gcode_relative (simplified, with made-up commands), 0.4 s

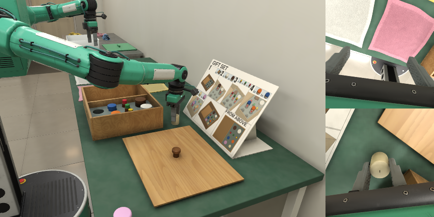R 712 -316 36, 0 0 -100, -71 -70 0, 34. L 449 330 280, 0 0 -100, 17 -99 0, 110. Base. Camera 280 -1220 544, 34 84 -42, 93 -37 1

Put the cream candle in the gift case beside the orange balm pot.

T1 G91 G1 X0.2 Y0.0 Z56.9 A0.0 B0.0 C0.0 S0.0
